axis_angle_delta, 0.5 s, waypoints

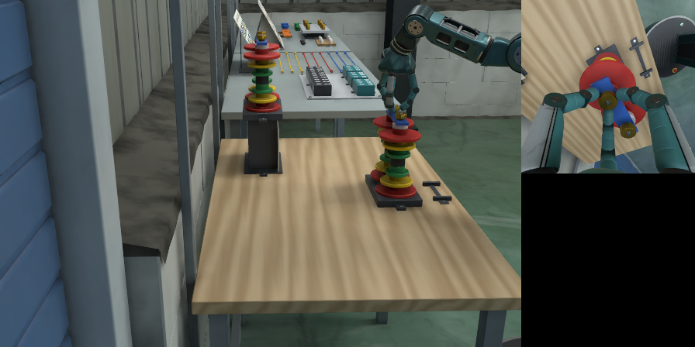R 553 -78 244, -1 0 -100, -77 64 0, 30, tips 0 -25 152, 19 11 152, -20 12 151. Base. Camera 385 1585 650, 30 -89 -35, -95 -31 -1

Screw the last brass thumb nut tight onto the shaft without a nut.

position: 0.0 0.0 0.0; rotation: 0.01 -0.03 1.00 11.2; gripper: 1.1; thumb: 0.0 0.8 -0.2; index: -1.1 -0.7 -0.4; middle: 0.9 -0.5 -0.4
base: 0.0 0.0 0.0
